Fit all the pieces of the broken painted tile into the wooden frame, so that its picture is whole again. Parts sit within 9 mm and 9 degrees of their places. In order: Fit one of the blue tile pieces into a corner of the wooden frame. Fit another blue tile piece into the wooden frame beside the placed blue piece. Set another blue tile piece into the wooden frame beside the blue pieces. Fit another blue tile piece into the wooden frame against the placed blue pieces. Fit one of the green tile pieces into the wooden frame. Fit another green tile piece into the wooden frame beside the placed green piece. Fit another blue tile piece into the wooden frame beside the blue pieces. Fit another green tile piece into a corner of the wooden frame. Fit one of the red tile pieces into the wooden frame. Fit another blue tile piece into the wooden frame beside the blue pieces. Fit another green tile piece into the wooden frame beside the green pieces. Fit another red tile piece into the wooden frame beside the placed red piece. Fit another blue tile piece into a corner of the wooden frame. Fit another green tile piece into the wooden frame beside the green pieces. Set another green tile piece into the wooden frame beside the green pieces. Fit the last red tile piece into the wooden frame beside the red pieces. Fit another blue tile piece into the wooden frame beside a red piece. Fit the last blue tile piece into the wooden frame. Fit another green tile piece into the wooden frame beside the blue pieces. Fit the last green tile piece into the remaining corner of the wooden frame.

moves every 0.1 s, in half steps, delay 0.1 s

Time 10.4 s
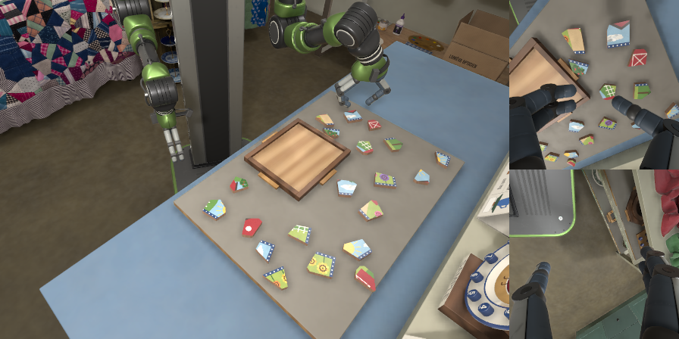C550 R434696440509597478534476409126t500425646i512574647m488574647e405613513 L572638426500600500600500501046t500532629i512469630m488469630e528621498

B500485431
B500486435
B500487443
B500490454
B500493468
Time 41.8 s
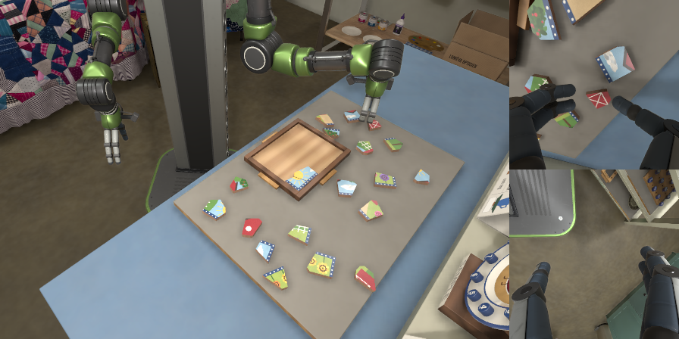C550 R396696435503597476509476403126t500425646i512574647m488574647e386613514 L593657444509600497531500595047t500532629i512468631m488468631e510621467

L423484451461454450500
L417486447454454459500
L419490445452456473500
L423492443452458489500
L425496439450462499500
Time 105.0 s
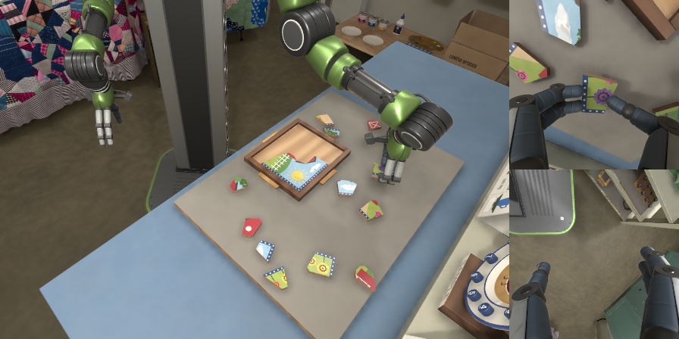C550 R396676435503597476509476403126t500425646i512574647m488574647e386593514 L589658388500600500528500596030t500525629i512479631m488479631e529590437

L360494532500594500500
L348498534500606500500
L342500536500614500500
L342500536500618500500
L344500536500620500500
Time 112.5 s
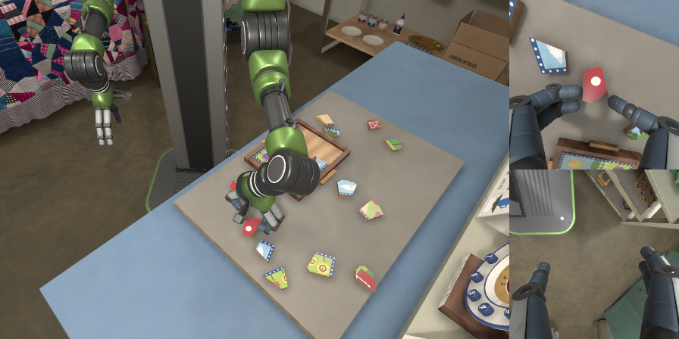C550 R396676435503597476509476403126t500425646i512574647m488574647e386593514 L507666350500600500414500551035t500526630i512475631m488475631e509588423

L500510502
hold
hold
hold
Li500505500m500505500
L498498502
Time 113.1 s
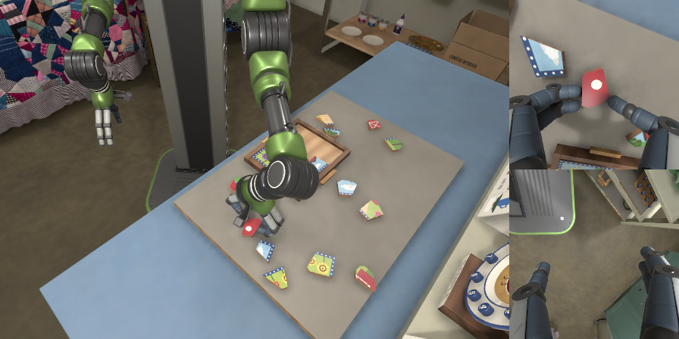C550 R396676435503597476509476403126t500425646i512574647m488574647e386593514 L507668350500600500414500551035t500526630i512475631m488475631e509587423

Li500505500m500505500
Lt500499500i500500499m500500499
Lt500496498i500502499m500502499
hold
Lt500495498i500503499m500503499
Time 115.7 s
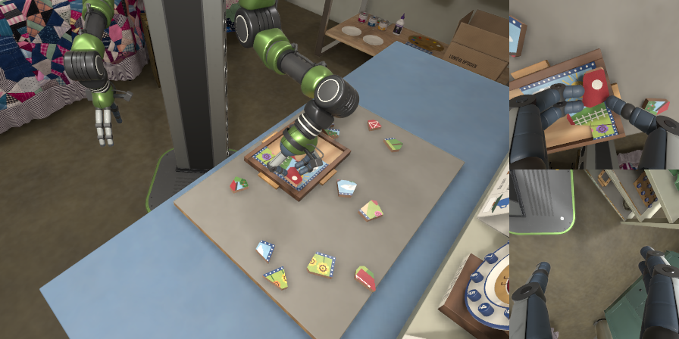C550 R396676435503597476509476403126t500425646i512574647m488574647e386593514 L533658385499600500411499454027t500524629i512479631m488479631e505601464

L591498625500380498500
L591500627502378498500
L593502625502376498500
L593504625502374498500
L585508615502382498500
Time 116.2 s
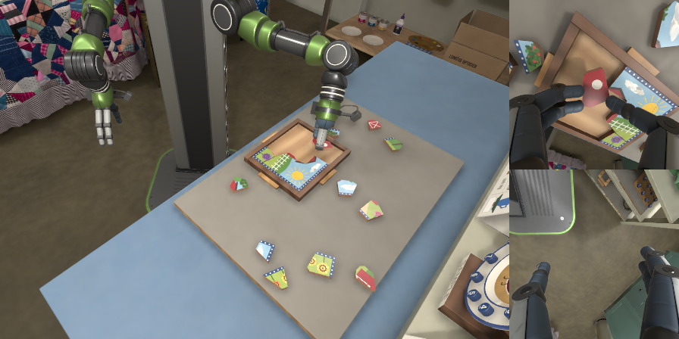C550 R396676435503597476509476403126t500425646i512574647m488574647e386593514 L554658414499600499486499401027t500524629i512479631m488479631e488600481

L573510601502396496500
L557512575502422496500
L537512548502452498500
L520508524502476498500
hold
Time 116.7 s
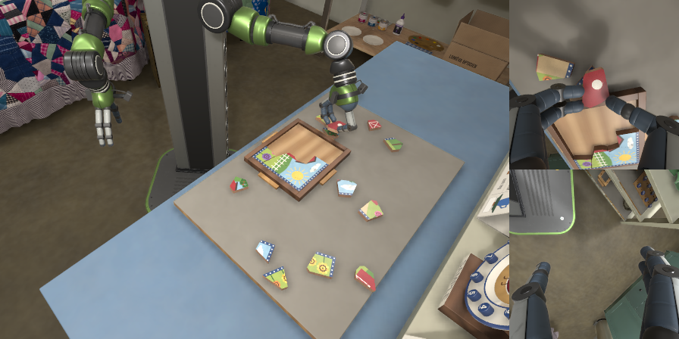C550 R396676435503597476509476403126t500425646i512574647m488574647e386593514 L567660432499600499549499413027t500524629i512479631m488479631e479598480

L502502502
L500500500502500498500
hold
hold
hold
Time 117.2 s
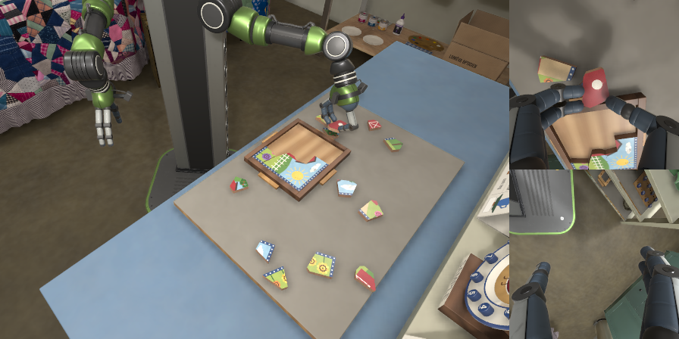C550 R396676435503597476509476403126t500425646i512574647m488574647e386593514 L568660432500600500551500414027t500524629i512479631m488479631e479598480

B503498500
B511490500
B523480500
B533471500
B540466500
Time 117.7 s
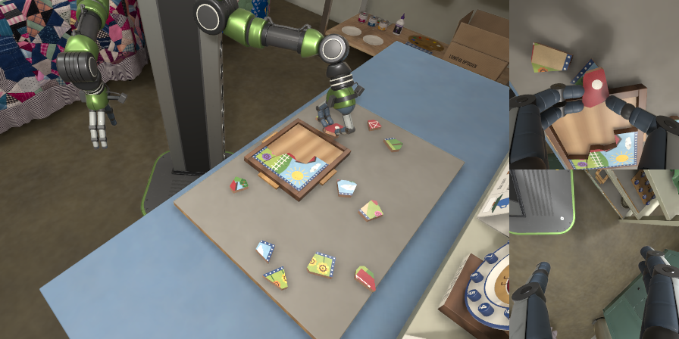C550 R391675430502597476509475403126t500425646i512574647m488574647e382593509 L563660427500600499551499414027t500524629i512479631m488479631e475598476

B543463500
B541464500
B535469500
B527477500
B516487500
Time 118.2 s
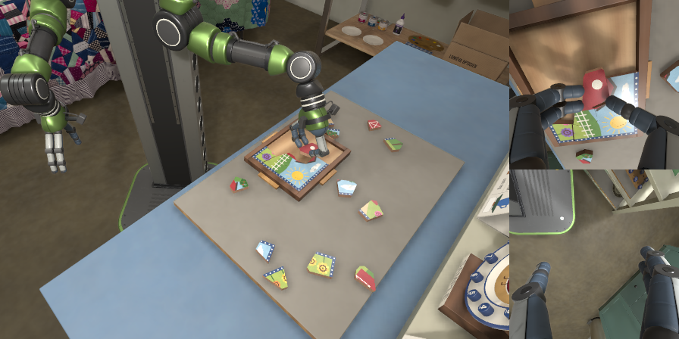C550 R369676406503597477509476403126t500425646i512574647m488574647e360593486 L541660403501600500551500414027t500524629i512479631m488479631e453598452

hold
hold
hold
hold
hold
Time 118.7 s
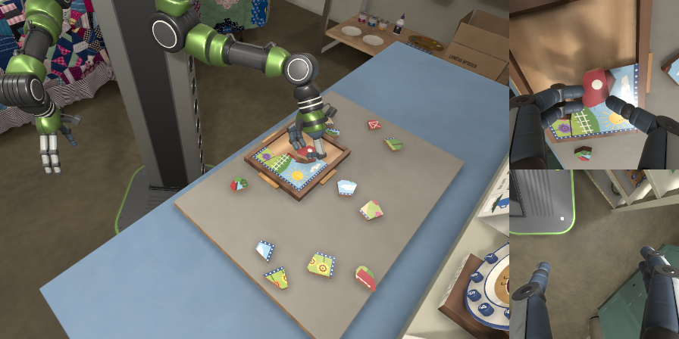C550 R370675407503597476509476403126t500425646i512574647m488574647e360593484 L541660404500600500551500414027t500524629i512479631m488479631e452598451

L496498496500500500500
hold
hold
hold
L502502504500502500500
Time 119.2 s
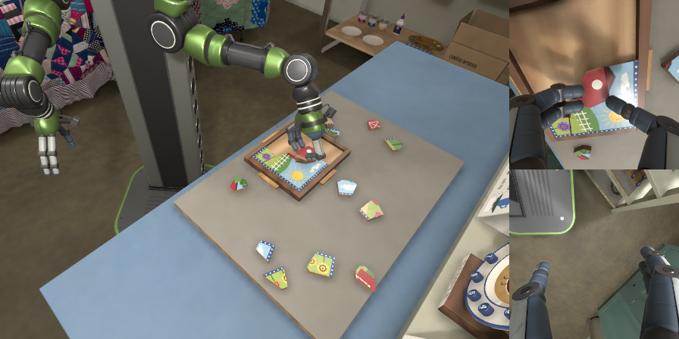C550 R369676406503597476509476403126t500425646i512574647m488574647e359593484 L541660403500600500551500414027t500524629i512479631m488479631e452598451

L502504506
L502504506500504500500
L504504506
L502506504
L502512502
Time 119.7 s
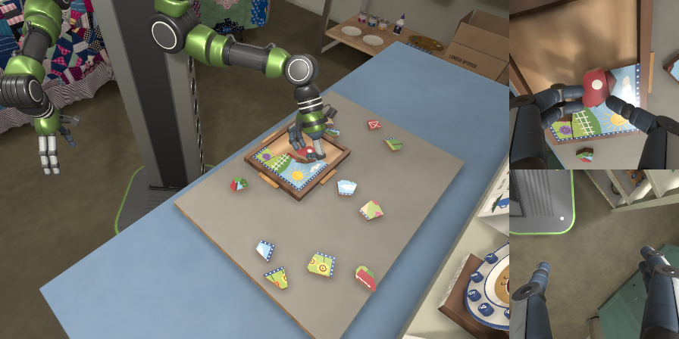C550 R369676406503597476509476403126t500425646i512574647m488574647e359593484 L541661404500600500550500413027t500524629i512479631m488479631e452598450

L500514502
L500512500
L498510500
L498506498
L498504496
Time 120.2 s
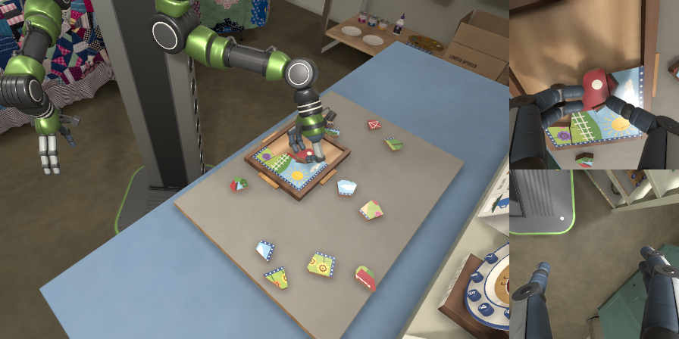C550 R369676406503597476509476403126t500425646i512574647m488574647e359593484 L541664404500600500550500413027t500524629i512479631m488479631e453599450

L498502494
L498502494
L498502494
L498500496
hold
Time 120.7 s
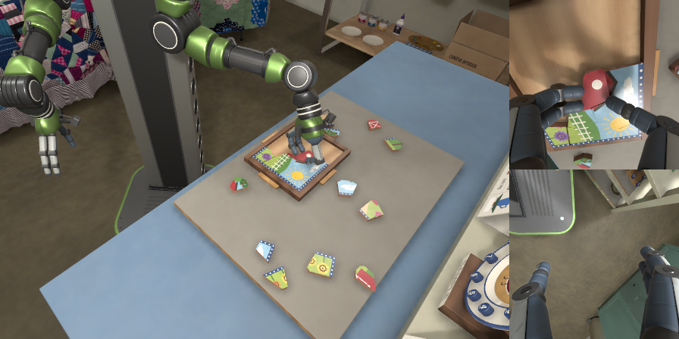C550 R369676406503597476509476403126t500425646i512574647m488574647e359593484 L541665403500600500550500413027t500524629i512479631m488479631e453599450

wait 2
Lt500495497i500504498m500504498
Lt500499500i500501500m500501500
Lt500502500i500498500m500498500
Lt500503500i500497500m500497500
Lm500497500
Lt500501500i500496500m500496500
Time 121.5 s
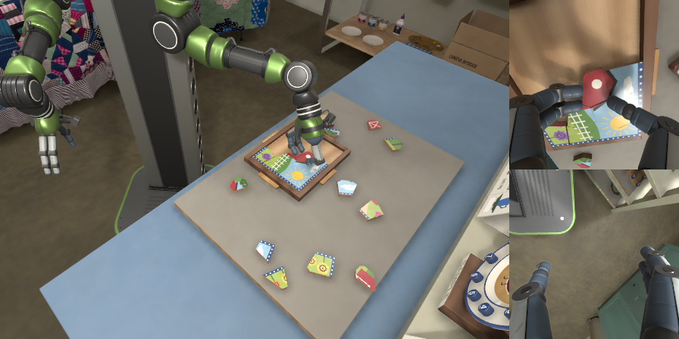C550 R369676406503597476509476403126t500425646i512574647m488574647e359593484 L541664402500600500550500413032t500526629i512477631m488477631e453599451

Lt500500501
Li500498500
L500490500
L500472500
L500462500
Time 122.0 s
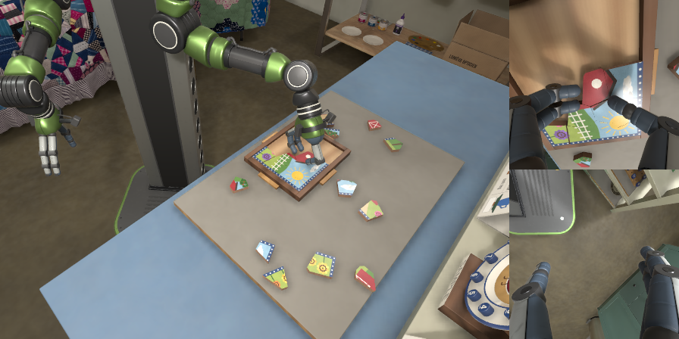C550 R369676406503597476509476403126t500425646i512574647m488574647e359593484 L541664402500600500550500413035t500526630i512474631m488474631e453599451

L500460500
L500472502
L498484502
hold
L500498500
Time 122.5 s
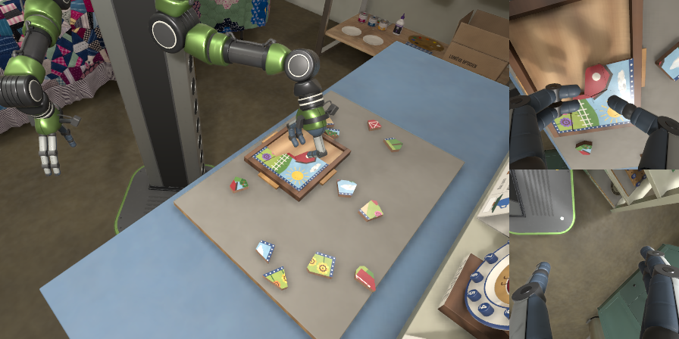C550 R369676406503597476509476403126t500425646i512574647m488574647e359593484 L541657402500600500550500413035t500526630i512474631m488474631e452598451

hold
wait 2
L506500496500504500500t500504500i500496500m500496500
L516500488500510500500t500506500i500495500m500495500
L538500470500524502500
L561502451500540502500
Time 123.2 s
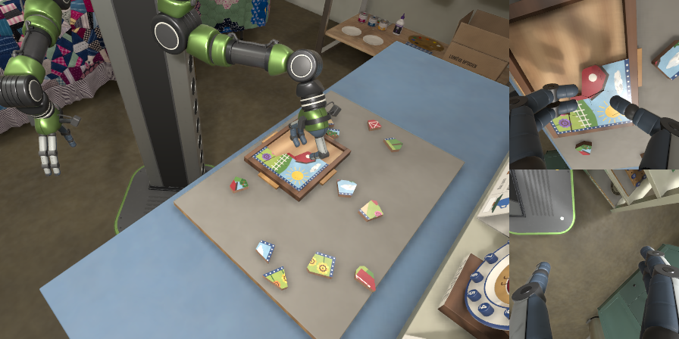C550 R369676406503597476509476403126t500425646i512574647m488574647e359593484 L544657400500600500544500410044t500531630i512470631m488470631e457599449

L589504429500556500500
L605508415500564500500
L603508417498562500500
L587510429498554500500
L557508453498536500500
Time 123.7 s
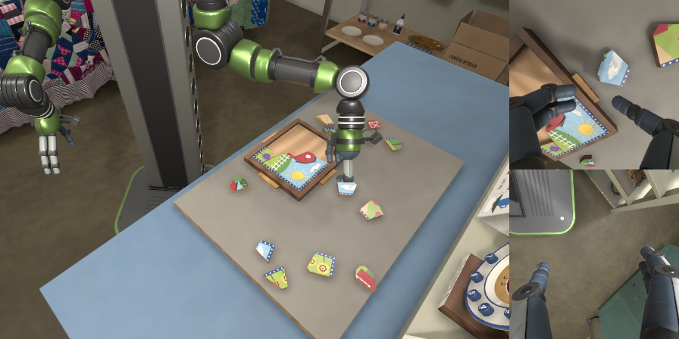C550 R369676406503597476509476403126t500425646i512574647m488574647e359593484 L565659383500600500500500400046t500532630i512469631m488469631e486600436

L530506474498522500500
L510502492
hold
hold
hold
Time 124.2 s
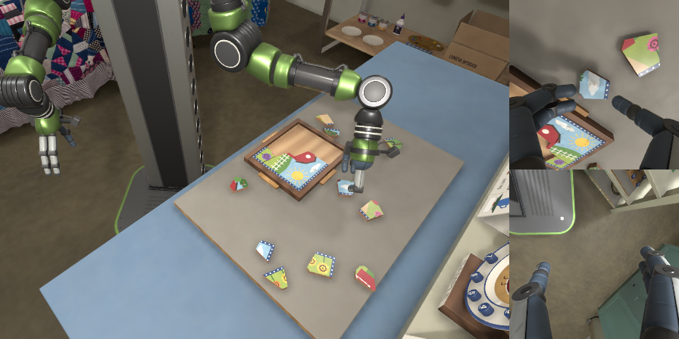C550 R369676406503597476509476403126t500425646i512574647m488574647e359593484 L569660380500600500491500400046t500532630i512469631m488469631e492599433

L500498500
L500500500
L500510502
L498522502
L498530504
L500530502
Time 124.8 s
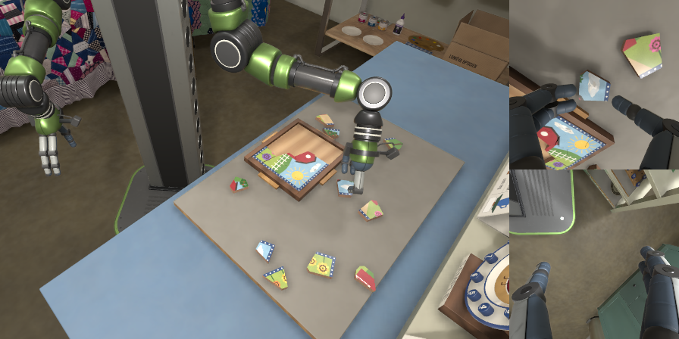C550 R369676406503597476509476403126t500425646i512574647m488574647e359593484 L569662380499600500491500400046t500532630i512469631m488469631e493599433

L500526502
L500518502
L498510502
hold
hold
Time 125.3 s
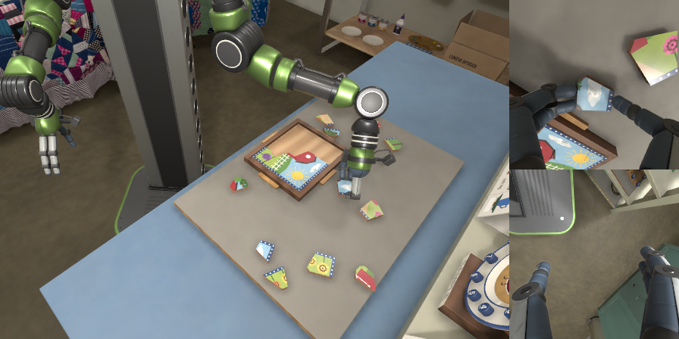C550 R369676406503597476509476403126t500425646i512574647m488574647e359593484 L569668380500600500491500400046t500532630i512469631m488469631e493599433

hold
hold
Lt500496500i500505500m500504500
Lt500495500m500505500
Lt500495500i500505500m500505500
Lt500498499i500501499m500501499
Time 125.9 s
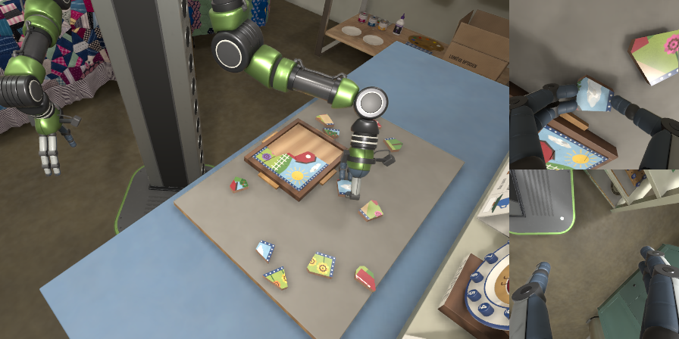C550 R369676406503597476509476403126t500425646i512574647m488574647e359593484 L569668380500600500491500400041t500530630i512472631m488471631e493599433

Lt500498499i500502499m500502499
Lt500495498i500504498m500504498
Li500505499
Lt500494498m500505499
hold
Lt500493497i500506498m500506498
Lt500492497
L498498500
L498496500t500491497i500507498m500507498
L498488500
L500478502t500490496i500508497m500508497
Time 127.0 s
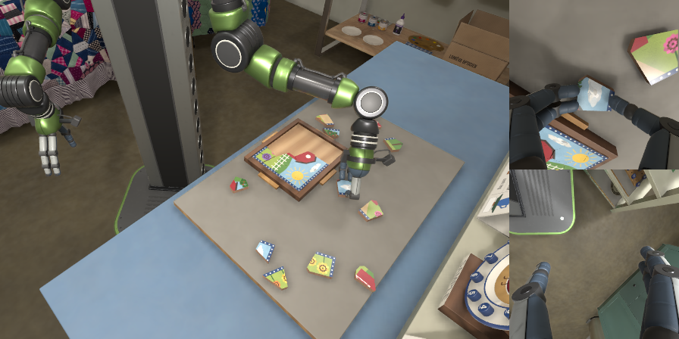C550 R369676406503597476509476403126t500425646i512574647m488574647e359593484 L569667380499600500491500400038t500528629i512473631m488473631e493599433

L498464504500498500500
L496456512500492500500t500489495i500509496m500509496
L488456530500474500500
L477466556500452500500
L465482586502424500500
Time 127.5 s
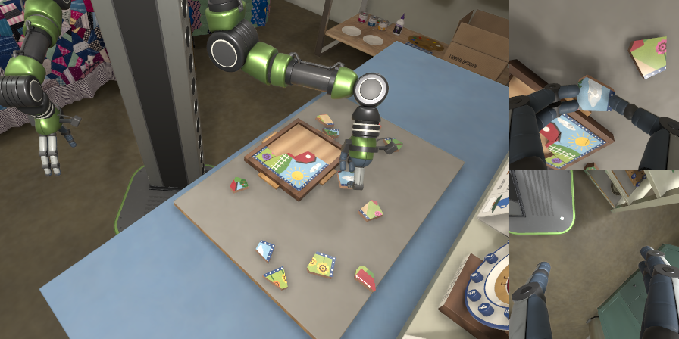C550 R369676406503597476509476403126t500425646i512574647m488574647e359593484 L567659384499600500505500400038t500528629i512473631m488473631e487600436

L457494606502406500500
L455504606500402500500
L461508592500412498500
L473510564500438498500
L486508538502462498500
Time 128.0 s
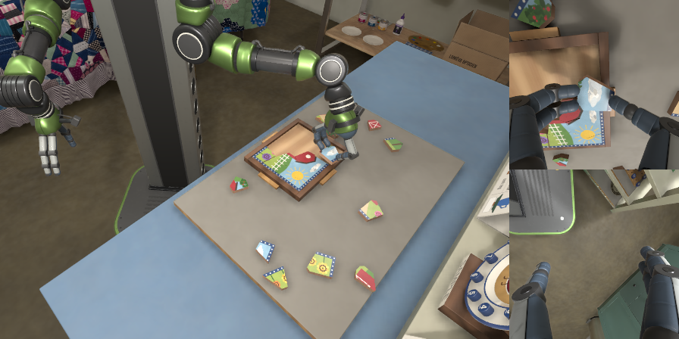C550 R369676406503597476509476403126t500425646i512574647m488574647e359593484 L559659404499600499563500423038t500528629i512473631m488473631e468601444

L494506516
L498502506502494500500
hold
hold
L500502502
L500504504
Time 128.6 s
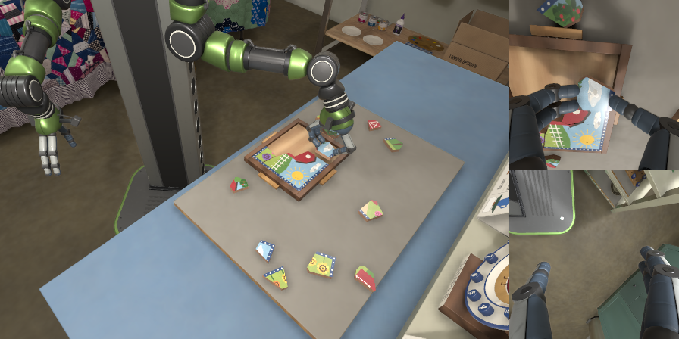C550 R369676406503597476509476403126t500425646i512574647m488574647e359593484 L558660408500600500572500431038t500528629i512473631m488473631e463601445

L500504504
L502504504
L500508504
L500512502
L498514502
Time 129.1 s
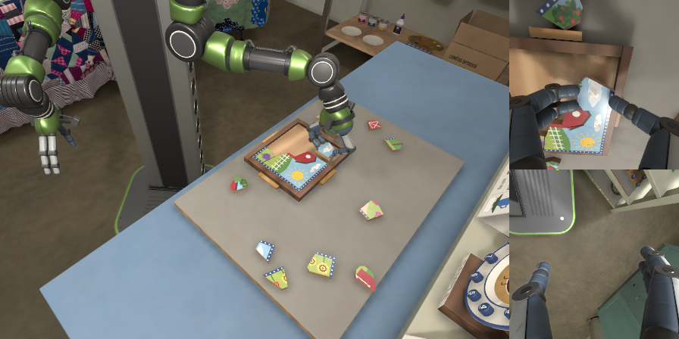C550 R369676406503597476509476403126t500425646i512574647m488574647e359593484 L558661408500600500572500430038t500528629i512473631m488473631e463601445

L500512500
L500508500
L500506498
L498504496
L498502494
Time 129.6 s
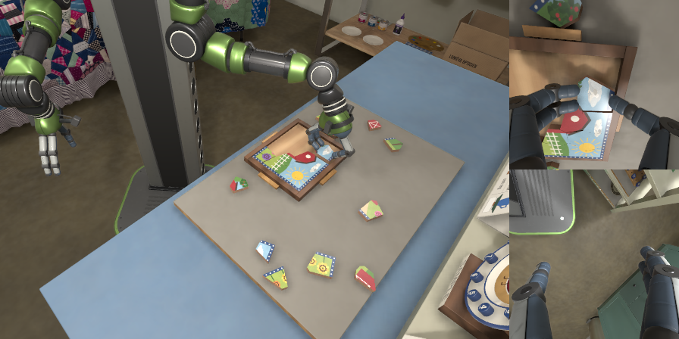C550 R369676406503597476509476403126t500425646i512574647m488574647e359593484 L558664408500600500572500430038t500528629i512473631m488473631e463601445

L496502492
L496502492
hold
hold
L500498500
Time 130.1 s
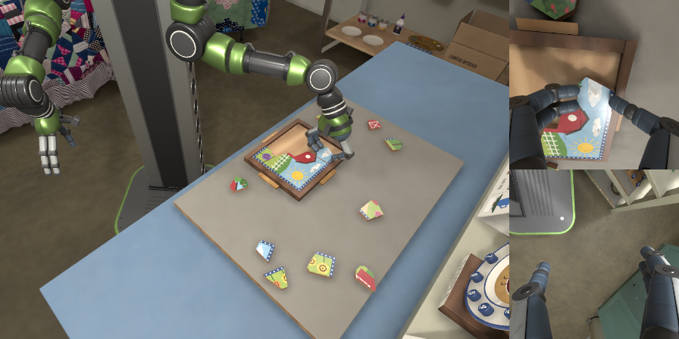C550 R369676406503597476509476403126t500425646i512574647m488574647e359593484 L558665406500600500572500430038t500528629i512473631m488473631e464601445

hold
hold
Lt500494498i500505499m500505499
Lt500501500i500501500m500501500
Lt500502500i500498500m500498500
Lt500503500i500497500m500497500
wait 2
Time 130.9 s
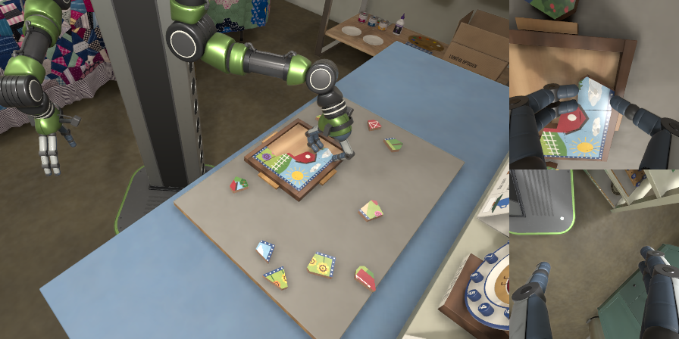C550 R369676406503597476509476403126t500425646i512574647m488574647e359593484 L558665406500600500572500430043t500531629i512471631m488470631e464601445

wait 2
L498496500
L498490500
L502480494
L510472484500502500500
L524468462500504500500
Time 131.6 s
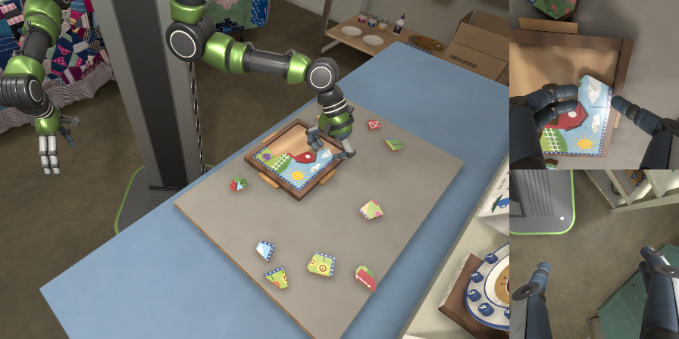C550 R369676406503597476509476403126t500425646i512574647m488574647e359593484 L558662405500600500572500430043t500531629i512471631m488470631e464601445

L541472436500508500500
L557480411500510500500
L569490393500510500500
L575498381500510500500
L575502377498510500500
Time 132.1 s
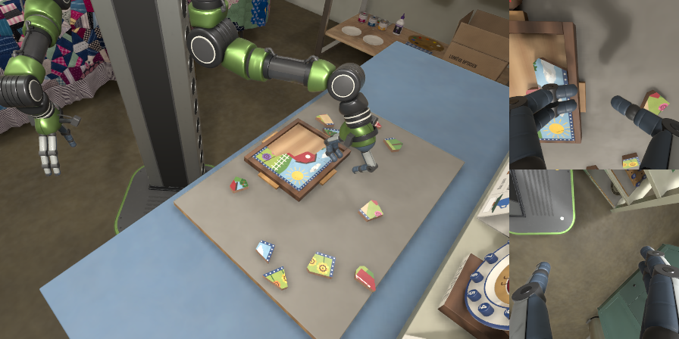C550 R369676406503597476509476403126t500425646i512574647m488574647e359593484 L569658388500600501567501426043t500531629i512471631m488470631e478601440

L569504387498508500500
L561506403
L545506428
L526506456498502498500
L512504478
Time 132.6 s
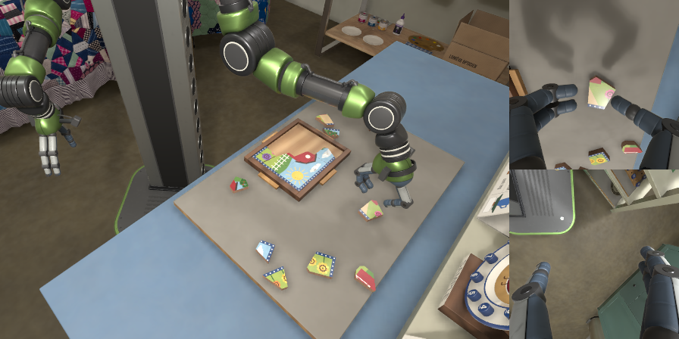C550 R369676406503597476509476403126t500425646i512574647m488574647e359593484 L584660366499600500564501423043t500531629i512471631m488470631e499597426

hold
hold
L498498502500500500500
hold
L498498502
L498504502m500501500
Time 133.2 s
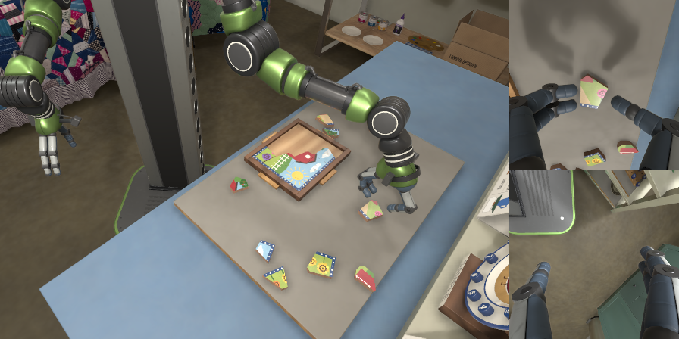C550 R369676406503597476509476403126t500425646i512574647m488574647e359593484 L585660364500600500563500423043t500531629i512471631m488470631e502596424

L498514502
L498526502
L498530502
L498528502
L498522502
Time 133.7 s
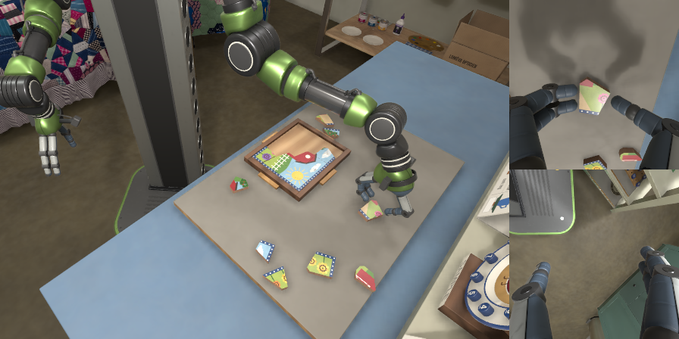C550 R369676406503597476509476403126t500425646i512574647m488574647e359593484 L584666364500600500563500423043t500531629i512471631m488471631e502595424

L498514502
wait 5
L498496500
hold
hold
hold
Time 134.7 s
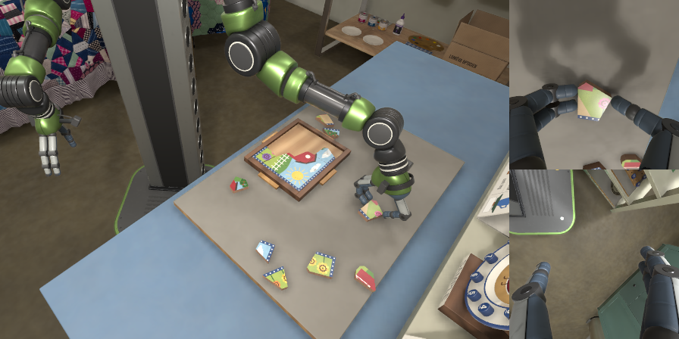C550 R369676406503597476509476403126t500425646i512574647m488574647e359593484 L584668364500600500563500423043t500531629i512471631m488471631e502595424

Lt500495500i500505500m500505500
L498498502
Lt500495500i500505500m500505500
Lt500495501i500500499m500501500
Lt500497499i500503499m500503499
Lt500497498i500504498m500504498
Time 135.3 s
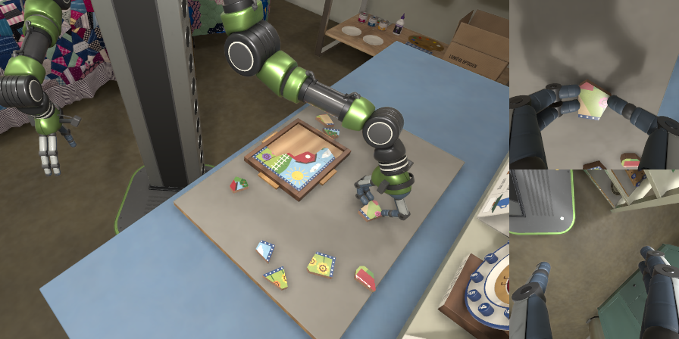C550 R369676406503597476509476403126t500425646i512574647m488574647e359593484 L584667364500600500563500423034t500525630i512474631m488474631e502595424

Lt500495497i500506498m500506498
hold
Lt500493498i500506498m500506498
Lt500493497i500507498m500507498
hold
Lt500492496m500507497
L498498502
L498496502t500490496i500508497m500508497
L498492502
L500484502
